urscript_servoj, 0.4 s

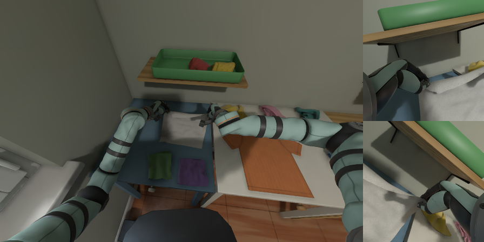R joints 66 60 -70 120 40 -88 127, 552 -161 920, 37 12 -92, 92 -20 34, 0, tips 13 38 103, 17 46 105, 3 45 104. L joints 35 12 -14 100 44 -64 52, 589 38 921, 24 -62 -74, -95 2 -32, 0, tips 13 -39 102, 16 -46 105, 3 -45 104. Torso joints 232. Base. Head -3 41. Camera 149 -5 1353, 65 -4 -76, -5 -100 1
servoj([1.1508, 1.0421, -1.2219, 2.0918, 0.7011, -1.5334, 2.2206]) # right
rq_move(255) # right
set_thumb([0.013, 0.038, 0.103]) # right
set_index([0.017, 0.046, 0.105]) # right
set_middle([0.003, 0.045, 0.104]) # right
servoj([0.6027, 0.2114, -0.2360, 1.7470, 0.7742, -1.1156, 0.9004]) # left
rq_move(255) # left
set_thumb([0.013, -0.039, 0.102]) # left
set_index([0.016, -0.046, 0.105]) # left
set_middle([0.003, -0.045, 0.104]) # left
set_torso([0.232])
set_base([0.000, 0.000, 0.0000])
set_head([-0.0491, 0.7191])

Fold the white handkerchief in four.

servoj([1.1365, 0.9878, -1.2510, 1.9174, 0.5691, -1.3702, 2.1648]) # right
set_thumb([0.014, 0.048, 0.098]) # right
set_index([0.017, 0.036, 0.101]) # right
set_middle([0.004, 0.042, 0.103]) # right
servoj([0.6795, 0.2413, -0.3068, 1.5443, 0.7159, -0.9074, 0.8502]) # left
set_thumb([0.015, -0.049, 0.097]) # left
set_index([0.016, -0.035, 0.100]) # left
set_middle([0.004, -0.041, 0.102]) # left
set_base([0.000, 0.000, 0.0005])
